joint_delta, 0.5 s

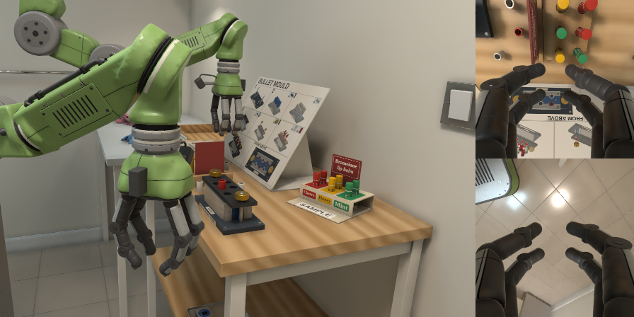R joints 11 20 -6 103 110 159 111, 494 -275 75, 0 0 -100, 98 -21 0, 28, tips 18 -22 147, 18 22 147, -18 22 147, -18 -22 147. L joints 14 -8 64 57 116 152 43, 498 300 141, -1 0 -100, -50 87 1, 22, tips 18 19 147, 18 -19 147, -18 -19 147, -18 19 146. Torso joints 828. Base. Camera 649 -741 346, -11 96 -26, 99 12 4

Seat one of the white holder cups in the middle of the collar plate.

R500499503500489512489501t500500500i500501500m500500500r500500500 L597607267599567423972501t500500499i500500500m500500500r500499500 T498 B500500500
